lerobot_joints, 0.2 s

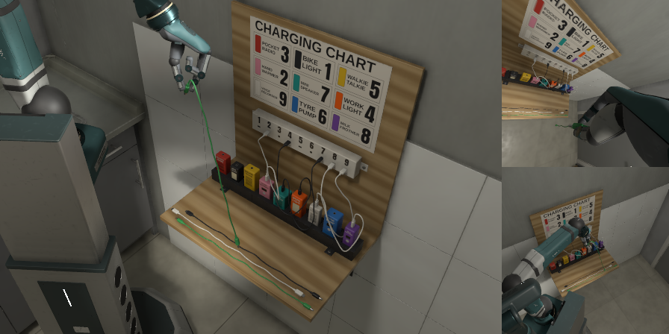R joints 104 -14 106 59 -31, -39 -380 1413, -29 12 -95, 19 -97 -18, 0, tips 16 35 124, 16 54 126, 7 45 62. Torso joints 784. Base. Camera -920 -562 1989, 74 4 -67, 6 -100 0
{"j1.pos": 103.8, "j2.pos": -14.2, "j3.pos": 105.6, "j4.pos": 58.7, "j5.pos": -31.1, "grip.pos": 0, "thumb_x.pos": 15.5, "thumb_y.pos": 34.6, "thumb_z.pos": 124.2, "index_x.pos": 16.2, "index_y.pos": 54.3, "index_z.pos": 126.0, "middle_x.pos": 6.7, "middle_y.pos": 44.9, "middle_z.pos": 62.3, "t1.pos": 784.3, "forward.pos": 0.0, "left.pos": 0.0, "turn_left.pos": 0.0}

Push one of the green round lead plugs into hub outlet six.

{"j1.pos": 103.9, "j2.pos": -14.2, "j3.pos": 105.6, "j4.pos": 58.7, "j5.pos": -31.2, "grip.pos": 0, "thumb_x.pos": 17.9, "thumb_y.pos": 47.4, "thumb_z.pos": 120.2, "index_x.pos": 18.7, "index_y.pos": 42.2, "index_z.pos": 121.5, "middle_x.pos": 6.7, "middle_y.pos": 45.0, "middle_z.pos": 62.2, "t1.pos": 784.3, "forward.pos": -0.2, "left.pos": 0.0, "turn_left.pos": -3.5}
